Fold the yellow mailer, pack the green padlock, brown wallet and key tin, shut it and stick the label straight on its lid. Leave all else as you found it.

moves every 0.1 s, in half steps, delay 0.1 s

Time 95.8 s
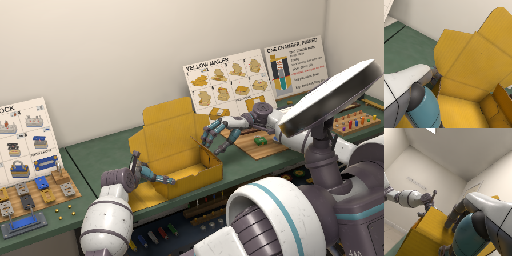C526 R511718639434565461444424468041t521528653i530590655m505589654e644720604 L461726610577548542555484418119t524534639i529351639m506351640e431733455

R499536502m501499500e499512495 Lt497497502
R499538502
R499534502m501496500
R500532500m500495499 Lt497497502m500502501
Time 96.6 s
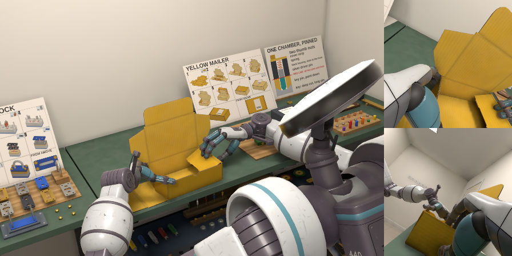C526 R510728638434565462444424468042t521529653i530592655m506592655e643725602 L461726610577548542555484418119t524532641i529352640m505351641e431733455

R494504499521500464500t501507499i500492499e507432532
R492506498523500460500t500506499m500495499
R490506497527500453500t500504499i500493499m500496499 Lt497497502
R488508493531500446500t500505499i500493499m500495499
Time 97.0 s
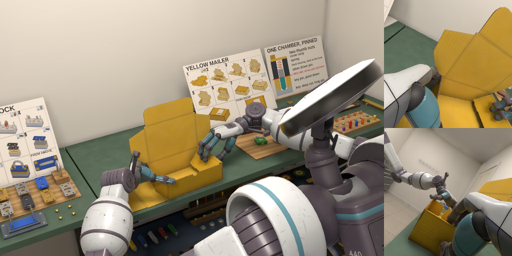C526 R509729638452583472428445458032t522536652i530588654m506589654e644715607 L461726610577548542555484418119t525532642i529353640m505351641e431733455

R489504496529500450500t500505499i500493499 Lt497496502i500502502m500504502
R490506497524500458500t500505499i500493499m500496500e471428527
R492506498521500464500t500505499i500493499m500496500 Lt497495503
R491506495522500466500t500506499i500493499m500496500 Lt496494503i500502502m500503502
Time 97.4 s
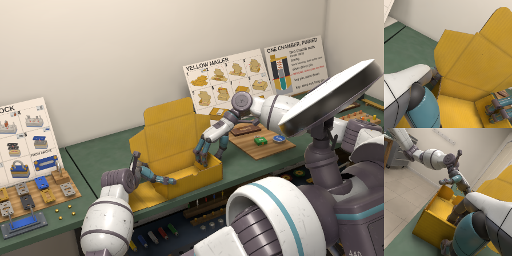C526 R508731637481597488416478451023t522541651i530583654m506585654e638700613 L461727610577548543555484418119t525532641i529353641m505352642e432733455

R491506495522498466500t500507499i500493499m500496499
R491506495520498465500t501508498i500493499m500496499
R490510497520500465500t501510497i500492498m500496499 Lt496496502i501502501
R492512498518500469500t501513496i500492498 Lt496498501i501501500m500502501
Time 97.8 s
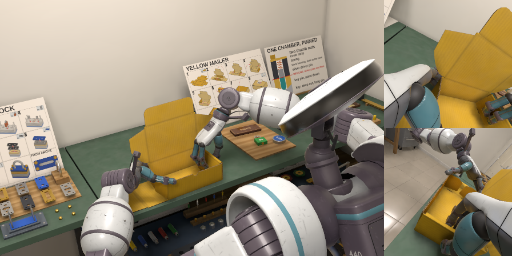C526 R507731637504600501414504450019t522541652i530580654m506581653e631690616 L461726610577548543555484418119t525531642i529353642m505352643e431733455

R500510500505500491500t501515496i500492498m500497500 Lt495499500i501500499
R506508506492500514500t501517495e525518496 Lt496500500i500499499m500501501
R511508509483500530500t502519494e546538492
R509508508481500533500i499491498m500496499e548544488
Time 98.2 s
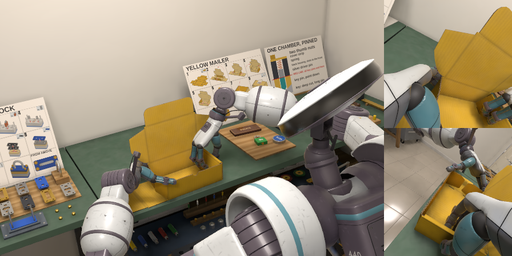C526 R507731637506600503414507450019t522541652i530579653m506581654e628687617 L462727610577548543555484418119t525532641i530352641m506352643e432733455

R509508505478500534500t501518494i499488497m500493498
R506506506478500534500 Lt496500500i501499500
R506506506480500535500t502518494i500486496
R506506506480500535500 Lm500501500
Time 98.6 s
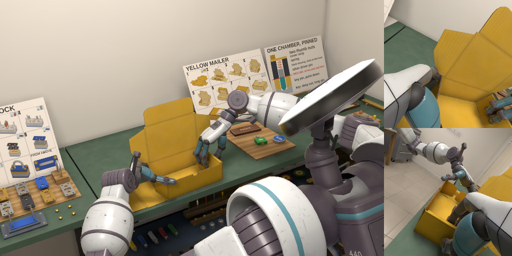C526 R508731637484598489415481451016t522543651i529580654m506580654e636696614 L462727610577548543555484418119t525533641i530351640m506351643e432733455

R506506506480500535500t502519494i500485496m501493497 Lt497499500i500501500
R504506505480500530500e523548481 Li500502501
R500506500494500510500t502519493i499483494m500491496 Lt497498501
R493506496507500488500 Lt497497502
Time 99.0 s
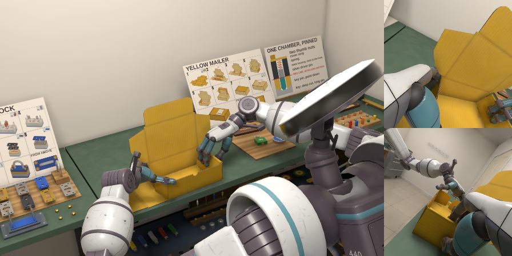C526 R509732638464591478421458454015t522546651i530581655m506581655e642706611 L462727610577548543555484418119t525533641i530352641m506352643e432733455

R490504494516500472500
R489508496518500469500 Lt497496502
R489510496518500469500 Lt497495502i500502501
R490512497517500470500t503521493m501493498
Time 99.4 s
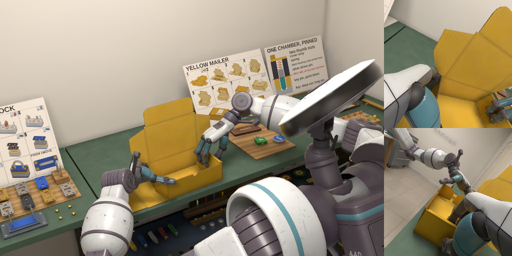C526 R508731637481598488416478451015t522544651i529578654m505579653e639700613 L462727610577548542555484418119t525533641i529352641m505351643e431734455

R494514499512500479500
Rt503523492i500486496m501495499 Lt497497502m500502501
hold
hold
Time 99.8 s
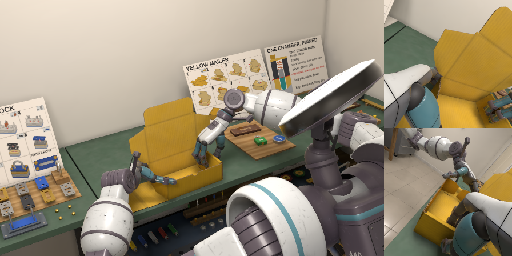C526 R508731637492600495414491450015t522542652i529577653m506578653e634694615 L462727610577548542555484418119t525532642i529352641m505351643e431734455

R499510502t501512496i500493498m500498499
R499506502t500499500i500499500m500499500e502494501 Li501501500
R499504502i500501500m500501500 Lt496497501
R500504500501500498500i499500500m499500500
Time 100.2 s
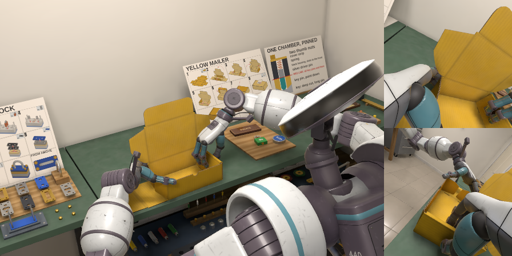C526 R508731637492600495414491450017t522540652i529578653m506578653e634694615 L462727610577548542555484418119t525532642i530353641m506352643e431734455

R497506501506500490500i500500499m500501500
R494506499511500481500t500500499 Lt496496502
R490506497515500474500t500498500i500502500m501502500
R490508497515498474500m500502500 Li500501501
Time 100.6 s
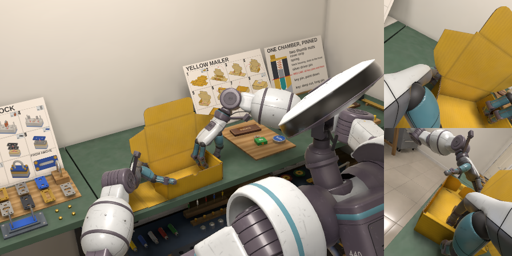C526 R507732637501600500414501450020t522539652i529579653m506580653e632691616 L462727610577548542555484418119t525532641i530353641m506352643e431734455

R492508498514498476500t500497500i500504501m500504500
R492508498512500479500
R493508496510500483500i500502500
R493510496509500484500e471480502 Lt496497501m500501500
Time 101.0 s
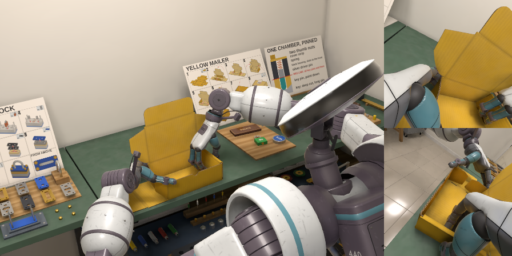C526 R507733637517598509415519450027t522536652i529583654m506584653e624685617 L462727610577548542555484418119t525532641i530353641m506352643e431734455

R497506498506500490500t500501500i500499499m500499500e483482502 Lt496498501i500499500
Rt500502500
Rt500500501i501502501m500502501 Lt496500500
Rt500505499i501500501m500501501
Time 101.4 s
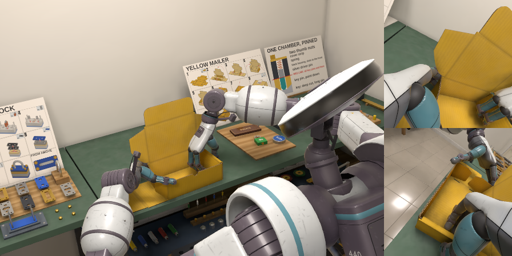C526 R506734636523597512417526451028t522535652i529583653m506584653e620682618 L462727610577548542555484418119t525532641i530351641m506352643e432733455

Rt501514497i500493499m500498500 Lt496500500
Rt502524492i500485496m500493498
Rt503525492i500485496m500493498 Lt496500500
Rt503525492i500485496m500491498
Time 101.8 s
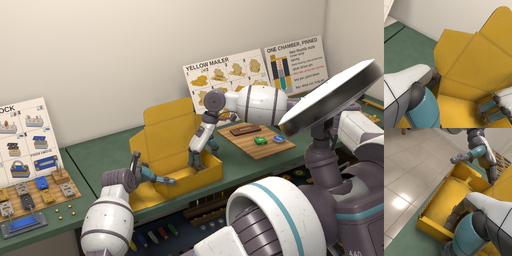C526 R507734637523597512417525451024t522539652i530582653m506584653e621682618 L462727610577548542555484418119t525533641i529351641m506352643e432733455

Ri499486496 Lt497499500
Rt502522492i499486496m500494498 Lt497498501
R498498499496500507500t502522492i500487496m500495498
R502498501491500516500m500496499
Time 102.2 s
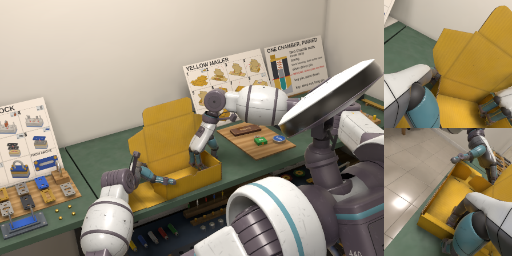C526 R507734637522597512417525451012t522544651i529575652m506577652e621682618 L461727610577548543555484418119t524533641i529351640m506352643e431733455

R505498503489500519500t502521493m500497500
R504498505488500521500i499490497m500497500 Lt498497502i501502501
R502496504488500521500i499489496m500496499 Lt498496502
R502496504488500521500t502519493i499487496m500495499 Lt499495503i501503502
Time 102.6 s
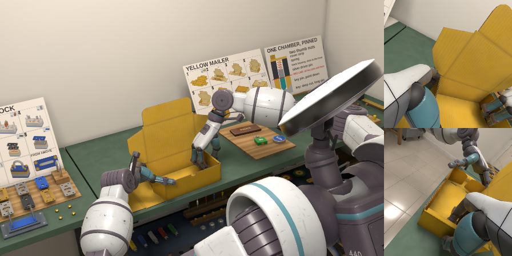C526 R507734637510599505414511450005t522549650i530574652m506575652e626686617 L461727610577548543555484418119t524534641i529351640m506352643e431733455

R505496503489500519500m500494498 Lt499494503i501504502
R505498503489500519500i500486495 Lt498494503
R503498502492500514500t502519493i500485495m501493498
Rm501493497
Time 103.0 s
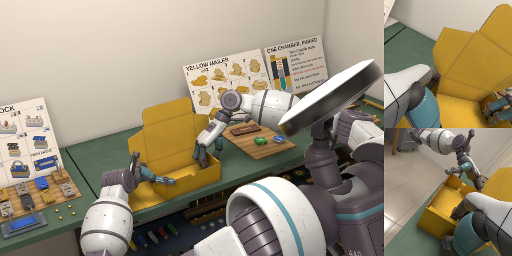C526 R508733637497600498414496449004t522550650i529573653m506574653e632692616 L461727610577548543555484418119t525532641i530352641m506352643e431733455

Lm499502501
hold
hold
R497500498506500490500e485478505 Lt497497501i501502501
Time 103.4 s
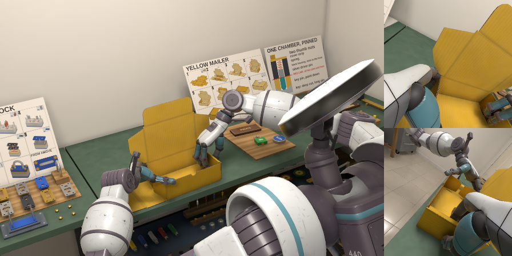C526 R508733638496600497414495449004t522549651i529573653m506574653e633693616 L461727610577548543555484418119t525531642i530352641m505352643e431733455

R493502496512500479500 Lt497498501i501501501
R490502494515500474500 Lt496499500m500501500
R491506495515500474500 Lt497500500i501500500
R491508495515500474500 Lt496501499
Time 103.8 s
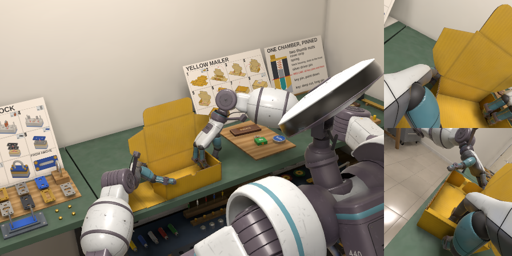C526 R508733637508600504414509450004t522548651i529572653m506573652e629688617 L461727610577548543555484418119t525531642i530352641m505352643e432733455

R493508496515498474500
R495508497510500483500
R497508498505500491500
Rt503523491i500488495 Lt496502499
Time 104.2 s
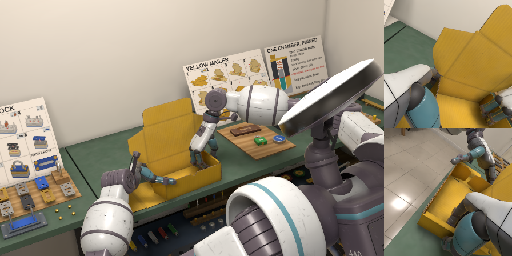C526 R507734637522597512416525451005t522547652i529571653m506572652e622683618 L461727610577548543555484418119t525531642i529351641m505352643e432733455

hold
hold
R500506500 L498492499t499500500i501500500m500501500
L490482497t500498501i500499500m500499500
L462474483t501499500i500499499
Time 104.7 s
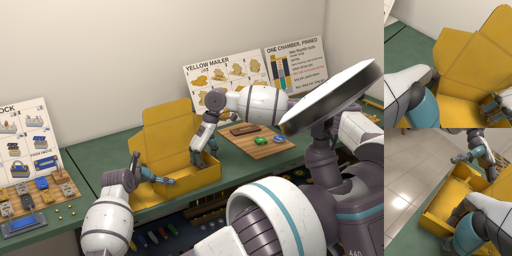C526 R507734637522597512417525451005t522547652i529572653m506572652e621683618 L461727610577548542555483418119t524533641i529351640m505352643e431733455

L429474466t501500500i500499499m500498499
L414478449t501502499i500499498m500498498
R501506498 L420480438t500505497i500496497m500497497
R508506486 L433484427t499506494i501493494m500494494
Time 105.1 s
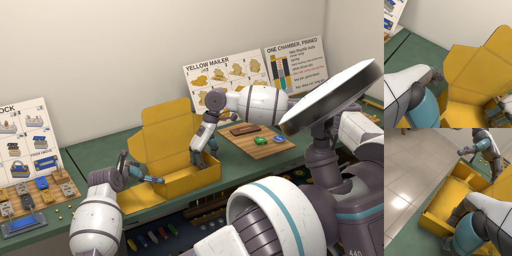C526 R507734637522597512417525451005t522547652i529572653m506573652e621683618 L450722604577548543555485418119t524533641i529350639m505350642e428729449

R518506469501502498500e527494502 L444488417t498509490i501491492m501491491
R528504451501504498500 L452490410t498507492m501492492
R536504442501506498500 L454492407
R532504444 L456492408
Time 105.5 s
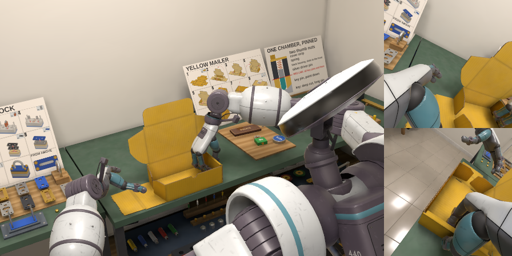C526 R510734632523597512416526452005t522547652i529572653m506572652e626682618 L438719588576548543555486418119t522542632i530341632m506342633e426722433

R525504457498502499500t501517494i500490497 L459494414e498448411
R513504473497502501500t500506498i500496499m500499499 L474496444
R505504487496500502500t500499500i500500499m500501500 L488500477
R499504495496500502500i500501500
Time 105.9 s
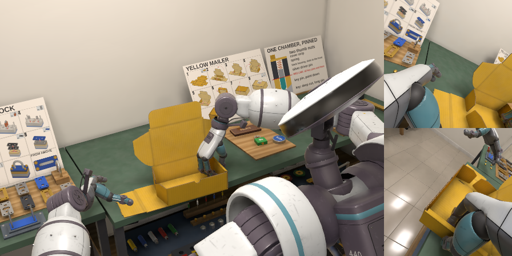C526 R514733623522597512415525454005t523547652i529573653m506572652e632683617 L431717572576548543556486418119t522544630i530340630m506340631e425713416

R498502496496500502500m500502500
R499500495498500503500t500500499i500501500
R499498495497500505500t500498499i500503500m500504500
R497498494497500505500t499490500i500509500m500508501
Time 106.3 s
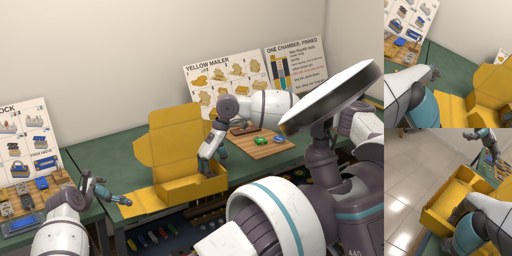C526 R514734622520597510414522454009t522544652i529575653m506574652e634684617 L431717572577548543555485418119t522544630i530340630m506340631e425713416

R497498494497500505500t499483501i500514501m500512502
R499500495t499483501i501515501m500514502
R499500495498500503500t500486501i501513501m500514502
R499500495497500505500t500490501i501510501m500512501
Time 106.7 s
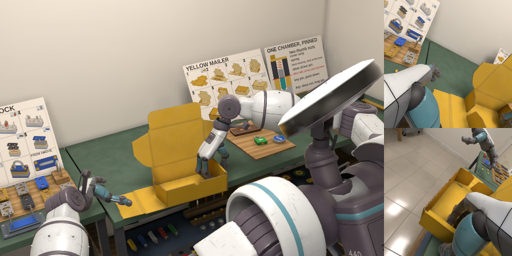C526 R513733620517598508414519453037t521530652i529588654m506586653e635685617 L431717572577548543555485418119t522544630i530340630m506340631e425713416

R499498495497500505500m499507501
R498498496497500505500i500502500m499502500
R496498495i500499500
R497500494498500503500
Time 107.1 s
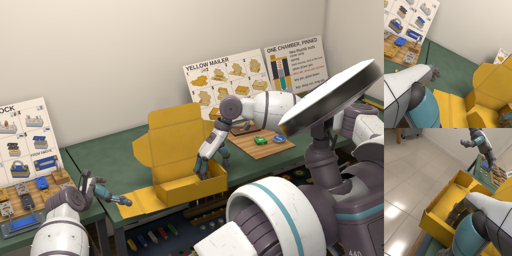C526 R513733619514599506413515453057t521520653i530598655m506597655e636686617 L431717572577548543555485418119t522544630i530340630m506340631e425713416

R497500494498500503500
R499504497498500503500
R501510498
R500514500
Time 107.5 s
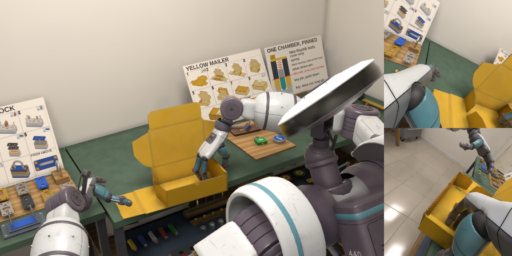C526 R512733618511599505413513453056t521520653i530596655m505596654e637687616 L431717572577548543555485418119t522544630i530340630m506340631e425713416

R500514500
R500514500
R500514500e500500500
Re500500500
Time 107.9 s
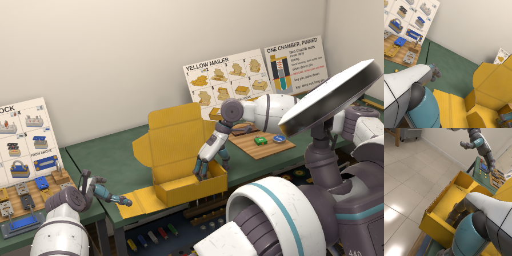C526 R512735618511599505413512453056t521520653i530596654m505596654e637689616 L431717572577548543555485418119t522544630i530340630m506340631e425713416

R502514501
hold
Ri500502501m501501501
Ri500503501
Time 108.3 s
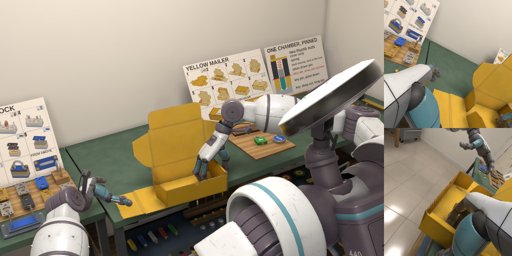C526 R512735618510599504412511453055t521520653i530595654m505596654e637689616 L431717571577548543555485418119t522544630i530340630m506340631e425713416

L507512520501504503500
L520530553499512509500
Ri500504500m500501500 L531550578499518513500
L536558585500520516500
R502512501 L536564567499516513500
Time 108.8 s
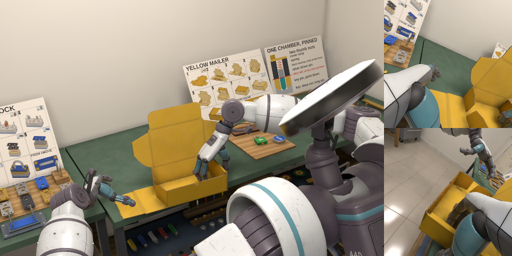C526 R512735618510599504412511453055t521520653i530595655m506596655e637689616 L434722579577552537550488414119t522544630i530340630m506340631e426720427

R502506501i500504501 L530562540
R502504501i500504501 L522548510
Ri500504501 L515526486
L510506471
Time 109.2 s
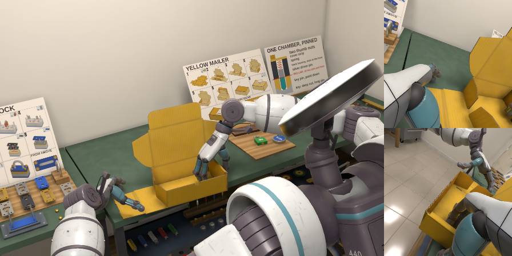C526 R512735618510599504413511453056t521520653i530596655m506597654e637689616 L440734588577556531544490411119t522544630i530340630m506340631e428728437

L505502466
Ri500504500 L504500468501500498500m499501501
L504502468
L504502472
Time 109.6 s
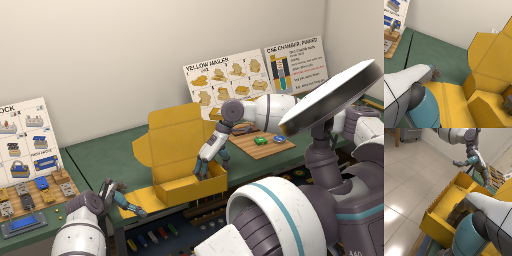C526 R512735618510599504413511453056t521520653i530596655m506597655e637688616 L442735582576556532544491411119t522544630i530340630m507339631e428726430

Rm500499500 L504502477
L499484481499500497500m498501501
L490452485
L481432477
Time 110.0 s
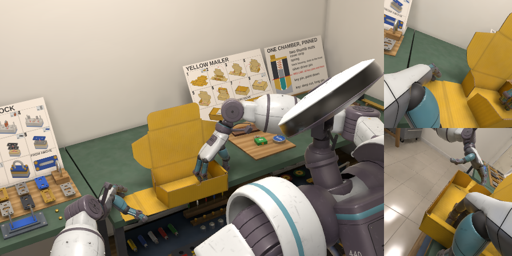C526 R512735618510599504413511453056t521520653i530597655m506596655e637688616 L443734577576556533544491411119t522544630i530340630m506339631e428724424

L478436458m501500500
L477446439m501500499e487438442
L476450429
Ri500502501 L480460442
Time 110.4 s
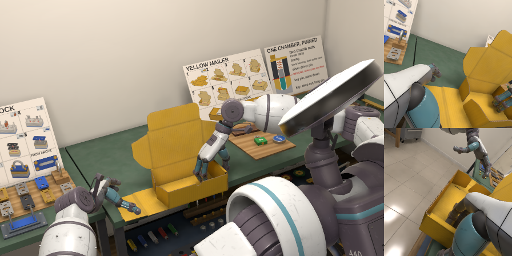C526 R512735618510599504413511453056t521520653i530597655m506596655e637688616 L439722569577555533545491411119t522544630i530340630m506340632e426715417

L492480470
hold
Ri500502500
hold
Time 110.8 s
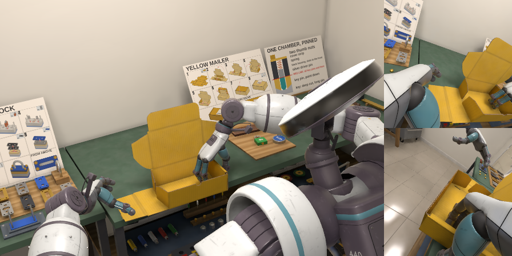C526 R512735618510599505413511453056t521520653i530597655m506596655e637688616 L437716562577555533545491411119t522544630i530340630m506340631e425707409

Ri499502500
L498502499499502502500
L499506495500504504500
L498514487501510505500
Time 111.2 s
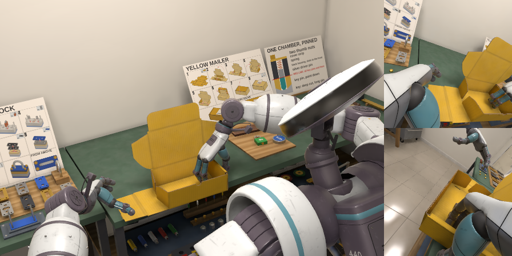C526 R512735618510599504413511453056t521520653i530597655m506596655e637688616 L437717562577556532544491410119t522544630i530340630m506340631e425708410

Ri499501500 L499520478504516509500e509520496
L498526471505522512500e513528498
L499530465507526516500e514530496
L499534458508530518500e515530495
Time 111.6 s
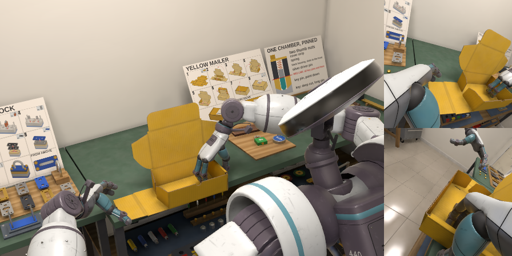C526 R512735618510599504413511453056t521520653i529596655m506596655e637688616 L437721557576560525533496406119t522544630i530340630m506340631e427711409

Ri500501500 L498536451511534518500e517534494
L497534445513536517500e520534493
L495536440518538517500
L494534439521538516500
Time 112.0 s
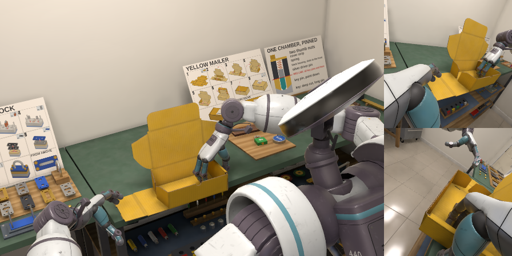C526 R512735618510599504413511453056t521520653i530597655m506596655e637689616 L436728546572568514511508401119t522544630i530340630m506340631e430717407

L494532439522538515500
L493528443520536514500
L493524448521532512500
L496520454520526509500e515518490
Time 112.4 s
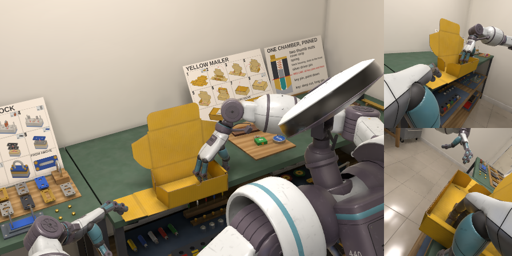C526 R512735618510599504413511453056t521520653i530596655m506596655e637688616 L435734534567574508485523404119t522544630i530340630m506340631e435724405

L496518463517520507500
L497512473511516504500
L496508484506510501500
L498504492502506501500
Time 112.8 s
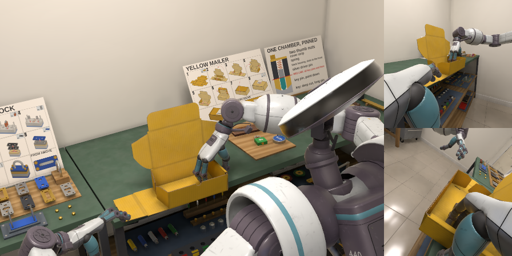C526 R512735618510599504413511453056t521520653i530596655m506596655e637689616 L434737527564576508472533410119t522544630i530340630m506340631e439728403

hold
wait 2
L499500502
hold
L501498503
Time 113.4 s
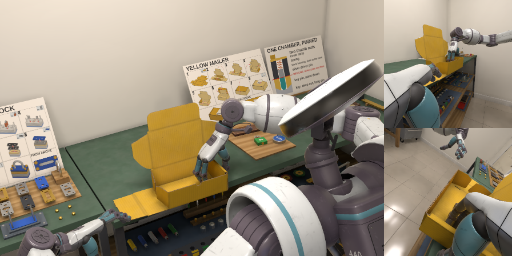C526 R512735618510599504413511453056t521520653i530597655m506596655e637689616 L434737526564576507470533410119t522544630i530340630m506340631e439728403

hold
Ri500500501
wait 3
Ri500500499 Lt502499501i500499500
Lt532479512i501495498m500497501
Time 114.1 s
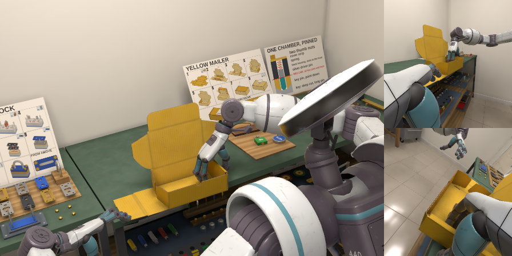C526 R512735618510599504413511453056t521520653i530596655m506596655e637689616 L434737526564576507470533410119t522544630i530340630m506340631e438728403

Lt568440510i504489495m500486501
Lt580400490i506489493m500478499
Lt548376462i506489492m501475492
Rm500501500 Lt489383451m501488496
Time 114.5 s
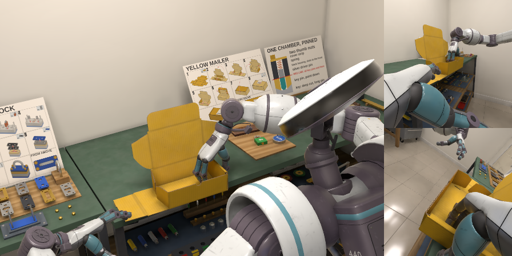C526 R512735618510599504413511453056t521520653i530596654m506596654e637689616 L434737526564576507471533410119t588491641i534330626m506325632e438728403

Lt467425465i502496496m500497499
Rm499501500 Lt470468488m500499500
Lt484491499
R502502501i499500501 L504516500504500500500t491496500
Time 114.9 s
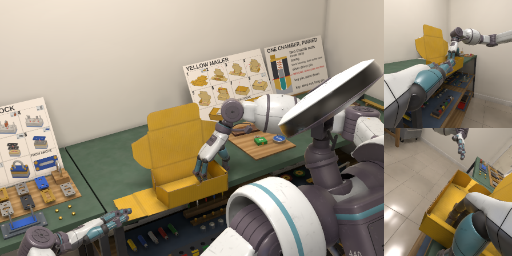C526 R512735618510599505413511453056t521520653i530596654m506596654e637689616 L434737526564576507471533410038t581376592i538323620m506312627e438728403

R502494501 L518554501513498501500t494498500
R498490499501502498500 L529592502522496499500
R487492490501508498500 L531610506524496495500t499500500e569582496
R484500484500510500500i501500500m501500500 L521602516520496493500
